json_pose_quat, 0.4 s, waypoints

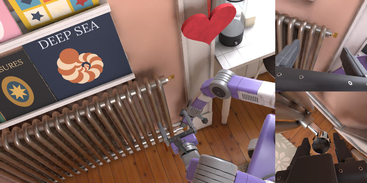R 537 -184 360, 31 4 -95, 16 -99 1, 56. L 462 29 871, 72 -69 -8, -68 -72 10, 94. Camera 178 442 1972, 37 -37 -85, -88 -44 -18
{"right": {"position": [0.537, -0.184, 0.360], "rotation": [0.008, -0.984, -0.078, -0.159], "gripper": 0.056}, "left": {"position": [0.462, 0.029, 0.871], "rotation": [0.284, 0.696, -0.239, 0.615], "gripper": 0.094}}

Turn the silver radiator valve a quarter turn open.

{"right": {"position": [0.531, -0.183, 0.371], "rotation": [0.002, -0.984, -0.078, -0.158], "gripper": 0.059}}
